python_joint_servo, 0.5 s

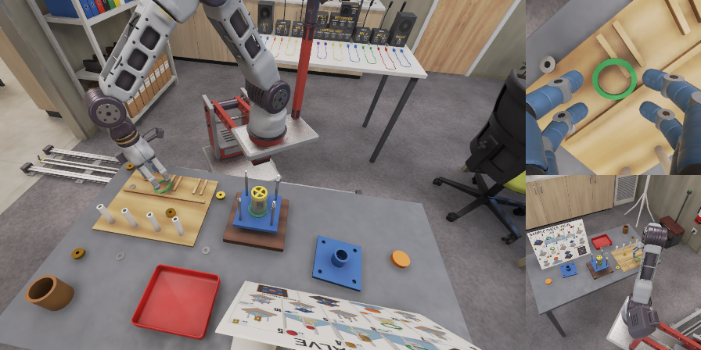R joints 74 27 106 7 56 -98, 474 -468 861, 5 17 -98, 94 34 11, 56, tips 19 -36 146, 18 36 146, -18 36 146, -18 -36 146. Torso joints 291. Base. Camera 1062 -397 1422, -60 31 -73, 43 90 4
arm.servo_j([1.290, 0.467, 1.843, 0.116, 0.986, -1.714])
arm.gripper.move(0.056)
arm.move_thumb(0.019, -0.036, 0.146)
arm.move_index(0.018, 0.036, 0.146)
arm.move_middle(-0.018, 0.036, 0.146)
arm.move_ring(-0.018, -0.036, 0.146)
torso.move(0.291)
base.move(0.000, 0.000, 0.000)

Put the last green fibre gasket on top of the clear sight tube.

arm.servo_j([1.287, 0.472, 1.866, 0.121, 0.943, -1.673])
arm.gripper.move(0.050)
arm.move_thumb(0.019, -0.033, 0.146)
arm.move_index(0.018, 0.031, 0.146)
arm.move_middle(-0.018, 0.031, 0.146)
arm.move_ring(-0.018, -0.031, 0.146)
